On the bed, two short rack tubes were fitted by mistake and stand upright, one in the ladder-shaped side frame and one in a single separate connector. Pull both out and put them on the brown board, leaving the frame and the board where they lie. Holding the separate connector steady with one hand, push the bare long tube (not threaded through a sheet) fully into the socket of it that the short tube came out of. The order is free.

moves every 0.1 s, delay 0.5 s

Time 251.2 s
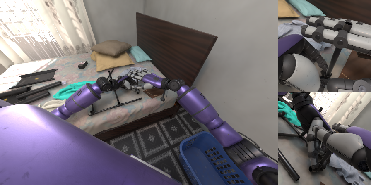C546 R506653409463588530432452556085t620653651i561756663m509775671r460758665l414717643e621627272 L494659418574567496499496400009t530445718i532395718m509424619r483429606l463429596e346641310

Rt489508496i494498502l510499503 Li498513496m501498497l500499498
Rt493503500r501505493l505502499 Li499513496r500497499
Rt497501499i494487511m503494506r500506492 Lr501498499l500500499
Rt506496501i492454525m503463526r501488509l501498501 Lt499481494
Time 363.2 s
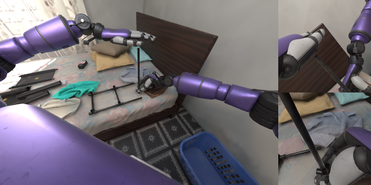C546 R499657418427568492500512599030t525543718i527621719m511576625r483573609l462570597e626572297 L483577418547588506412547491052t597318630i547249669m508232679r469246670l430285649e324551344

R525483502r500499502l501500503 L478498503
R527481502r500499502l501499502 L490500500
R529479502r500499501
R530475502l501499501
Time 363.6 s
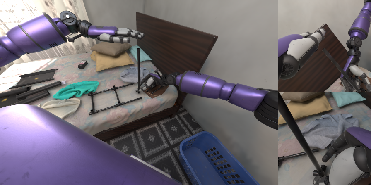C546 R505652418427568492500512599032t526541718i527624720m511576629r483573613l462569601e631569295 L465574421547588506412548491052t597318630i547249669m508232679r469246670l430285649e316550335

R531474502
R525478502e505506496
R517484501
R507493500
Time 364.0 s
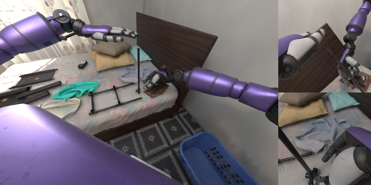C546 R517644420427568493500511599032t526541718i527624720m511576629r483571615l462569604e638567291 L459574422546588505412547491052t597318630i547249669m508232679r469246670l430285649e315550333

R502498499
R499499499
hold
hold
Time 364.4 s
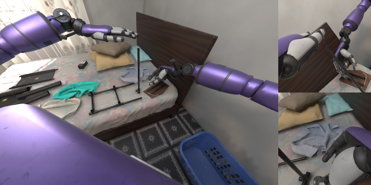C546 R528635421427568492500512599032t526541718i527624720m511576629r483571616l463568604e644564288 L459574422545589505411546491052t597318630i547249669m508232679r469246670l430285649e315550334

hold
hold
hold
hold
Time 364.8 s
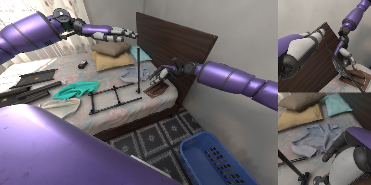C546 R528635421427568492500512599032t526541718i527624720m511576629r483571616l463568604e644565288 L459574422545589505411546491052t597318630i547249669m508232679r469246670l430285649e315550334

hold
hold
hold
hold
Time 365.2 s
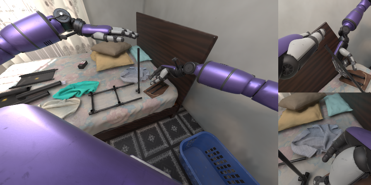C546 R528635421427568492500512599032t526541718i527624720m511576629r483571616l463568604e644565288 L459574422545589505411546491052t597318630i547249669m508232679r469246670l430285649e315550334

hold
hold
hold
hold
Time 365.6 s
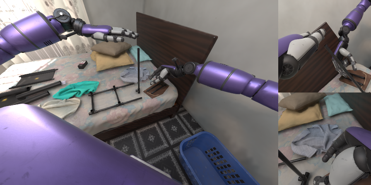C546 R528635421427568492500512599032t526541718i527624720m511576629r483571616l463568604e644565288 L459574422545589505411546491052t597318630i547249669m508232679r469246670l430285649e315550334

hold
hold
hold
hold
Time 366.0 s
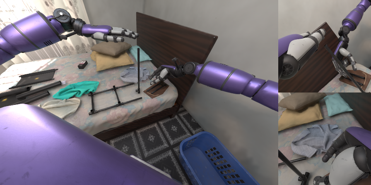C546 R528635421427568492500512599032t526541718i527624720m511576629r483571616l463568604e644565288 L459574422545589505411546491052t597318630i547249669m508232679r469246670l430285649e315550334

done
